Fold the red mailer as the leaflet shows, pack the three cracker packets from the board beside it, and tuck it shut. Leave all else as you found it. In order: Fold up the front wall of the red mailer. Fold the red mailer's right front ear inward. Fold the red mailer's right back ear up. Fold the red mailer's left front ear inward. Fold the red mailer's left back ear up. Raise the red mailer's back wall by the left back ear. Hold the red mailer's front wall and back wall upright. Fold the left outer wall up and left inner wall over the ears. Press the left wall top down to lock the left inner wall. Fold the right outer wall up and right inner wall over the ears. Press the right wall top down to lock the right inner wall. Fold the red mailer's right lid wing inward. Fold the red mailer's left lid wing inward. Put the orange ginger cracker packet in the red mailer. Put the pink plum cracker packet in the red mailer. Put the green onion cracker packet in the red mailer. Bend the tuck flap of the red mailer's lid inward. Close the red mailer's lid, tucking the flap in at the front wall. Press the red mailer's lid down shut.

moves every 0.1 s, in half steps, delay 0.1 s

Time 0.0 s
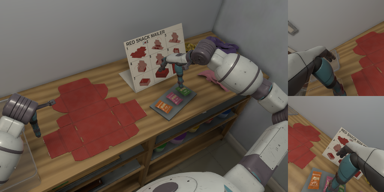C548 R550704465499600500436500577119t521486652i530630654m506630655e664680391 L398717392500600499564499423119t522514652i530370654m506370654e382713274

hold
R500496500 L500496500
R500486500e502482498 L500484500e507508509
R500472498e503464495 L500470498e515508516
R502458498e503446491 L502458500e517496516
R502452498e503436491 L502452500e517486516
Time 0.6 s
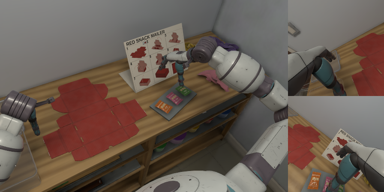C548 R550699464499600500436500577119t521486652i530630654m506630655e664673390 L399711392500600499564499423119t522514652i530370654m506370654e384713277

R500442500e502426490 L500442500500500502500e517478518
R500444502e500428490 L500444500e514472514
R500454500e503442491 L500456500e511472508
R500460500502500502500e503450493 L500462500e511472506
R498458500e503446493 L500458500e511470506
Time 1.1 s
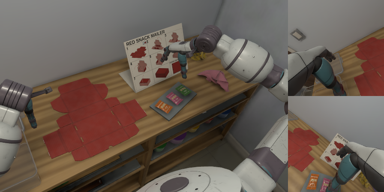C548 R550686464499600500436499577119t521486652i530630654m506630655e665656388 L398698392500600499564500423119t522514652i530370654m506370654e388706280

R500456500e501442494 L500454500e511466506
R500452500e499440494 L500452500e511466506
R500452500e499442494 L500452500e511466506
R500454500e499444496 L500456500e511468504
R500456500e499444496 L500458500e511466504
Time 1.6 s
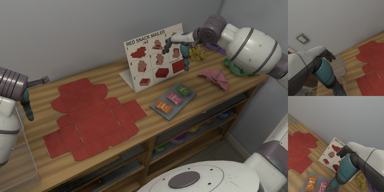C548 R550674464499600501436499577119t521486652i530630654m506630655e665640386 L399685392499600500564500423119t522514652i530370654m506370654e391697282

R500456500e499442494 L500456500e513466504
R500456500e499440494 L500456500e515468506
R500458500e499438494 L500456500e517470505
R500466500e499440496 L500466502e519472503
R498480500498500498500e498450498 L500480502e518482501
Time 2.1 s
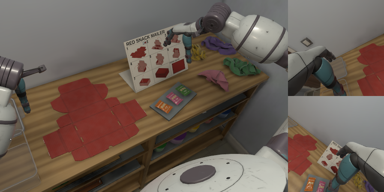C548 R550662464499600501436498577119t521486652i530630654m506630655e665624385 L399674392500600500564500423119t522514652i530370654m506370654e395689283

Re496470501 L498496502e515500504
R498502502 L498508500e509512507
hold
R500496502 L500494500500500500500
hold
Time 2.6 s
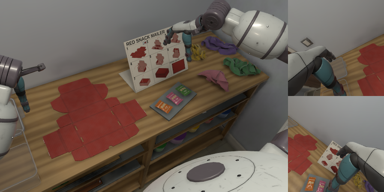C548 R550662465500600500436500577119t521486652i530630654m506630655e664621385 L398674392500600499564499423119t522514652i530370654m506370654e397690284

hold
B499498498
B497492494
B495484488
B492476482
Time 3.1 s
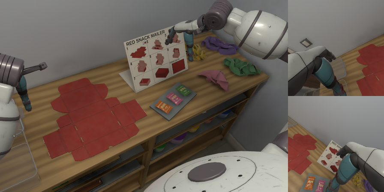C548 R555662465500600500437500578119t521486652i530630654m506630655e669621384 L402675395500600499563499422119t522514652i530370654m506370654e400689287

B490470477
B489467475
L504496501 B489467475
B490470477
B491474481
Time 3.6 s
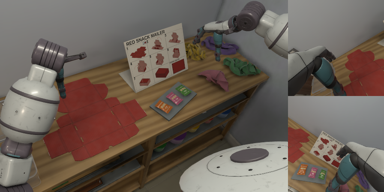C548 R591662471499600500444500583119t521486652i530630654m506630655e696621380 L433674414499600499556499417119t522514652i530370654m506370654e420689307

B494481485
B496489491
hold
hold
hold
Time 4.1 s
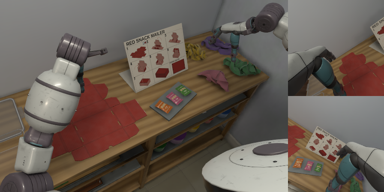C548 R602662471499600500446500584119t521486652i530630654m506630655e705621377 L443674420499600499553499415119t522514652i530370654m506370654e427689312

hold
hold
hold
hold
hold
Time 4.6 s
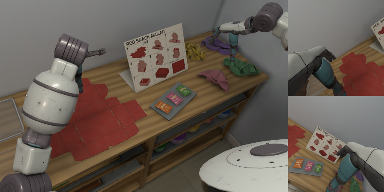C548 R602662471499600500447500584119t521486652i530630654m506630655e704621377 L442674420500600499553499415119t522514652i530370654m506370654e427689312

hold
hold
R504504499
R508512501498502500500
R512520500498504500500
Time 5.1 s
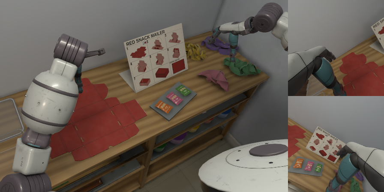C548 R602663471499600500447500585119t521486652i530630654m506630655e705622377 L442674419500600499553499415119t522514652i530370654m506370654e427689312

R514528500498506498500
R518538497496506499500
R522548497494508499500 L500500500
R521558495494508499500e514544498
R521564493494510499500e514550498
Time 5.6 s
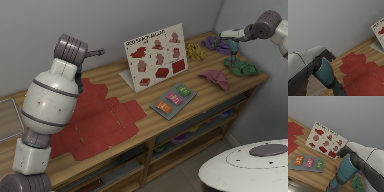C548 R607674470500600496452504588119t521486652i530630654m506630655e708631377 L442674419500600499553499415119t522514652i530370654m506370654e427689312

R517572491492510499500e512556500
R512580488492510499500
R504588485491510497500
R495592481491510497500e499572508
R486594478491508497500e496584511
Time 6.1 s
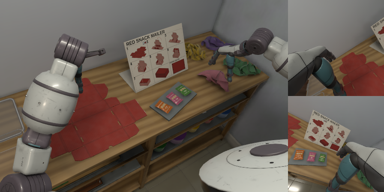C548 R609694467500599488461511591119t521486652i530630654m506630655e710648378 L442674420500600499553499415119t522514652i530370654m506370654e427689312

R471596472492506499500e488594516
R461594470492506499500e481586519
R446592466492506499500e473592522
R434586464493504497500e464594528
R421584460e454592531
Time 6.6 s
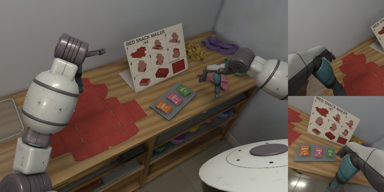C548 R597719458500598481465518592119t521486652i530630654m506630655e704672383 L442674420499600499553500415119t522514652i530370654m506370654e427689312

R408574457e445586535
R398564453500498500500e439580536
R391556448500496500500e431576539
R384544445504496499500e425570540
R382534443506494499500e419560541
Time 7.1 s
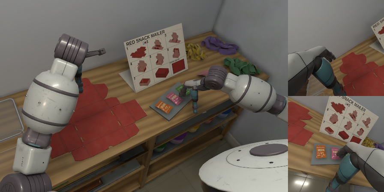C548 R570735446501598481464518592119t521486652i530630654m506630655e688693393 L442674420500600499553499415119t522514652i530370654m506370654e427689312

R380522442508494501500e413552542
R379514440510494502500e411544542
R383506437510492502500e409538540
R387496436513492504500e409528538
R393490436513492504500e410520536
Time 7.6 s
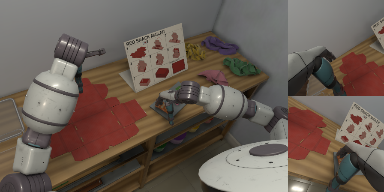C548 R539738431501600491458509590119t521486652i530630654m506630655e664704404 L442674420500600499553499415119t522514652i530370654m506370654e427689312

R399484437513492504500e412514534
R407480437513492506500e415508529
R416480438515492506500e421504526
R426480443515492506500e425500524
R433478448513492506500e430496521
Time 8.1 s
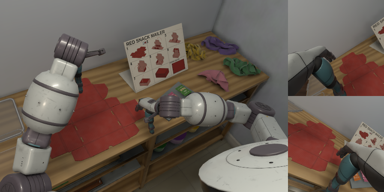C548 R516733416497600504452495588119t521486652i530630654m506630655e642705412 L442674420500600499553499415119t522514652i530370654m506370654e427689312

R442478450511494506500e438494518
R451478457509494507500e446492514
R462484461509494505500e455492511
R469486468507496503500e463494510
R474488476505496503500e469492507
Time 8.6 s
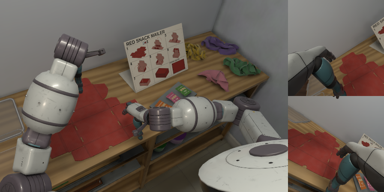C548 R503727405492599513448484584119t521486652i530630654m506630655e628704416 L442674419500600499553499415119t522514652i530370654m506370654e427689312

R483492482505498503500e481494505
R490496489
hold
hold
hold
hold
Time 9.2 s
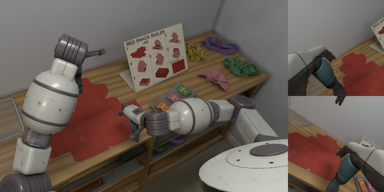C548 R501727403491598515448482583119t521486652i530630654m506630655e625703416 L442674420500600499553499415119t522514652i530370654m506370654e427689312

hold
Re498522490
Re497546478
Re493560471
Re491560469
Re491560465
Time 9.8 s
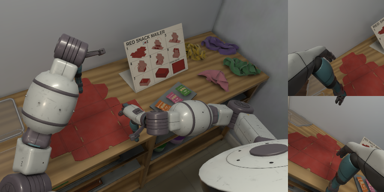C548 R501726403491598514448483583119t521486652i530630654m506630655e624714411 L442674420500600499553499415119t522514652i530370654m506370654e427689312

Re488560463
Re486560462
Re486558460
Re487540470
R502502500
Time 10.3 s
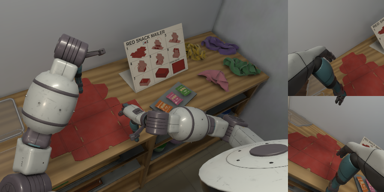C548 R501726403490598514448483583119t521486652i530630654m506630655e621728402 L442674420500600499553499415119t522514652i530370654m506370654e427689312

hold
R500500500
hold
hold
hold
Li498500500m500515500
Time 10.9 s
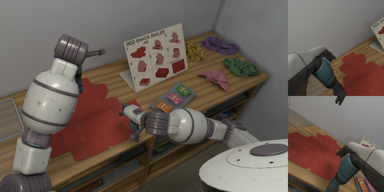C548 R501727403490598515448482583119t521486652i530630654m506630655e621728402 L442674420500600499553499415119t522514652i530370654m506370654e427689312

Li495500500m500548488
Li493500499m502569459
Li494500499m503558442
Lm503529452
hold
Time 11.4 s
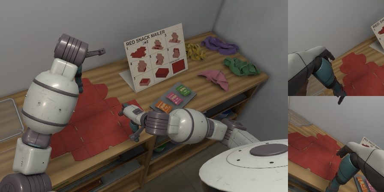C548 R501727403490598515448482583119t521486652i530630654m506630655e621728402 L442674420500600499553499415086t522514652i523371653m508443608e427689312

Lm500501492
hold
hold
Ri498500500m500490500
Ri496500500m500463493
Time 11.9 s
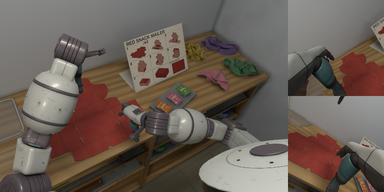C548 R501727403490598515448482583119t521486652i530630654m506629655e621728402 L442674420500600499553499415085t522514652i522371653m508445593e427689312

Ri493500499m501435468
Ri493500499m502438449
Rm503462447
hold
hold
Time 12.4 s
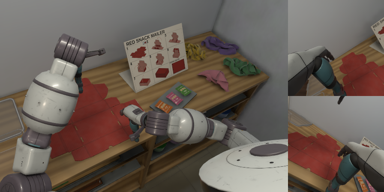C548 R501727403490598515448482583086t521486652i521629653m508555597e621728402 L442674420500600499553499415085t522514652i522371653m508445593e427689312

hold
R500506502i500497501m500500499 L500504500500502500500i500502501
R497536507t500503501i500489502 L504522501500516500500t500496501i499511502
R494568511t500507501i500486502 L509544503500530500500t500493501i499514502
R490584514500498498500t500510501i500486501 L509558503500538500500t500490501i500515501
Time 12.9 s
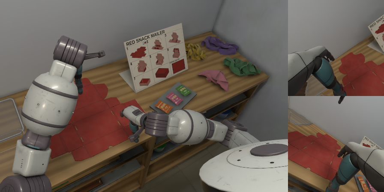C548 R500734404491598515448483583078t522489653i521619655m508555593e624731399 L443678420499600499544499410077t522510653i521380655m508445593e426692310

R490578516t500511501i500489500 L507556503500540500500t500490501i500512500
R490576516t500510500i500489500e522516484 L509556503500540498500t500489500i500510500
R490570516t500511500i500489495e520512487 L510556502502540498500t500489500i500504500
R494544511t500511500i501489490 L510556502502540500500t500489500i500503500
R499514504500500502500t500510499i501494492 L508556501500538500500t499498500i500505500
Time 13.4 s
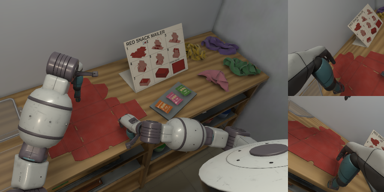C548 R498751408491599515447483583051t522506653i522600650m508555593e628735395 L446693421499600499509500400054t522494653i521393655m508445593e426701303

Rt500510494i501496492 L508556501500538498500t500490501i501514500m500500497
Rt501511486i501498494 L509556503500540498500t500499500i500501500m500501500
Rt502508494i501497498m500500499 L509556503502540500500i500499500
Rt501509503i502490496m500500497 L509558503500538500500t500494500i500503500m500500499
Rt500498501i500500499m500499500 L509556503500538498500t500500499i500496500m500499501
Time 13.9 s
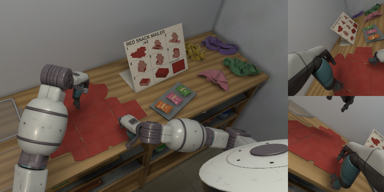C548 R498751408491598515447483583033t524520646i524594642m508555592e628735395 L448708421499600500474499404046t522490654i522399655m508446592e427707299

Rt499501494i499502500m500500501 L511554504500540498500
Rt499504495i500499500m500500499 L511556504500540500500
Rt500512496i502490497m500499496 L509556503500538500500
Rt500498496i500502499m500500501 L509556503500538500500
Rt500498498i499502500m500500501 L510558502500540500500
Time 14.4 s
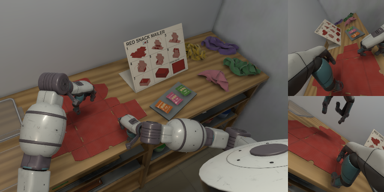C548 R498751408491598515447483583022t523528642i525587639m508554590e628735395 L450722422499600500441500419049t521490653i522395655m508445593e430711300

Rt500492497i498508501m500501503 L510558502500540500500
L510560502500538498500
L509568505500536500500
L509582503500532500500
L504590501498520500500
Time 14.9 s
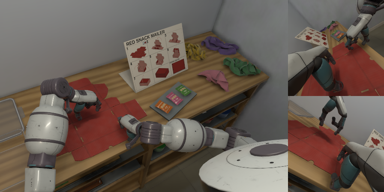C548 R498751408491598515447483583034t523520639i523595640m508555593e628735395 L453740422500600500418500443049t521490653i522395655m508445593e435715304

L502586502500510500500
L502554500
L500520498
hold
L500500500
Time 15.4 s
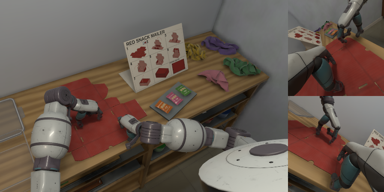C548 R498751408491598515447483583035t523520639i523595640m508555593e628735395 L453752422500600500415500447049t521490653i522395655m508445593e437719304

R500504500 L500504500
R500512500 L500514500
R500520500 L502526500
R500526502 L502534500
R500524502 L500532500
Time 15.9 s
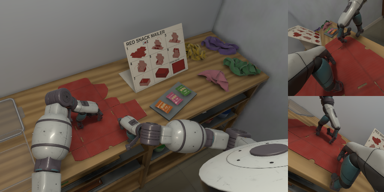C548 R498755408491599515447483583035t523520639i523595640m508555593e629736394 L454755423500600501415501447049t522490653i522395655m508445593e438720303

R498516502 L500530498t500499501
hold
Rt499500501 Li500499500
Rt499500501
hold
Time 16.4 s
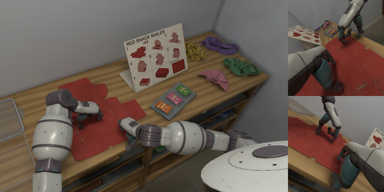C548 R498756408491599515447483583034t522521638i523595640m508555593e629736393 L454755422499600501415500447049t521490653i521395654m508445593e438720304

R495506509t500500501
R492506513t501500501
R491506518 Lt501498500i501498500
R489506520t501500501
R487506520t501500501
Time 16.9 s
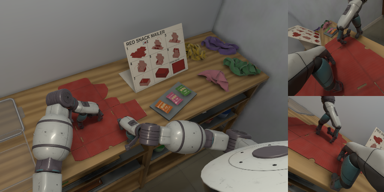C548 R497756410491599514447483583034t522521639i523595640m508555593e628736394 L454755422499600501415500447049t521490653i521395654m508445593e438720304

R489506518 Lt502498501
R492506513 L498530500498500498500
Rt502502500
hold
hold
R495498507502500502500t502504499 Li501498501
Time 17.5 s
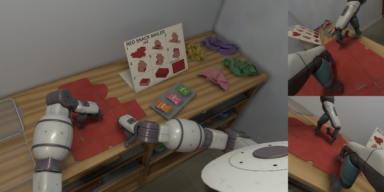C548 R496755411491599514447483583036t523518640i523595640m508555593e627736394 L454755422499600500415499447049t521490654i521395654m508445593e438720304

R495488507e501494508
R495476505507498505500e504490510 Lt502498500
R495468505511496506500t501505498
R493464507514494510500 Lt501500500i501499500
R491464509516490512500t499501499 Lt500496500i500504500m500500498
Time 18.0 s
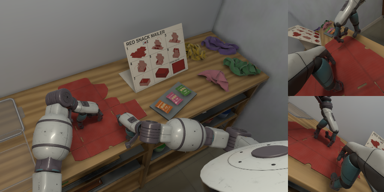C548 R495749412486597520446475580032t525522638i523595640m508555593e629734396 L454755422500600500415500447049t522489653i522395655m508445593e438720304

R488462514518486513500t499499500 Lt500494500i500507500m500501496
R485464521516484514500t499498501 Lt500494500i500506500
R478470530512484510500e519476515 Lt500495500i500504500m500500496
R472478539507486507500e507474521 Lt501496500i501503500m500500496
R467490548498488498500 Li501502500
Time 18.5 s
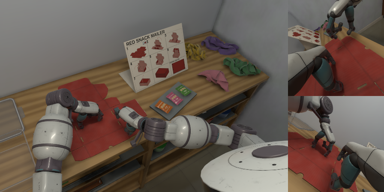C548 R491739418474592530439460569034t523521639i523595640m508555593e633729399 L454755422500600500415500447049t521490653i521396654m508446588e438720304

R465506550489490492500 Lt501497500i501501500m500500499
R463514550484494486500 Lm500500501
R465526546481496483500 Lt500498500m500500502
R466530544479498481500 Li500501500m500500503
R470534543479500481500e446476520
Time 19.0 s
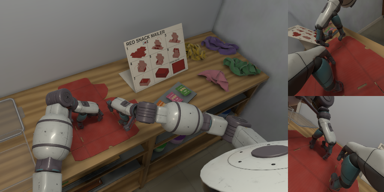C548 R483744429485598516431478569034t523521639i523595640m508555593e623724405 L454755422500600500415500447049t521490653i521395654m508446588e438720304

R472536541483500484500e452480516 Lm500500502
R476538538488500488500 Li500500501
R483526523493500493500 Lm500500501
Lm500500501
hold
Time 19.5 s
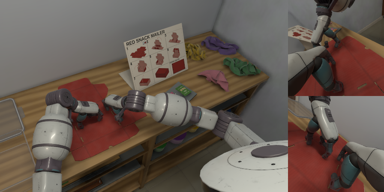C548 R478750435494600506430491571034t523521639i523595640m508555593e614721407 L454755422500600500415500447049t521490653i521395655m508446590e438720304

Lm500500501
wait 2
R497506505
R495510507
hold
R497506507
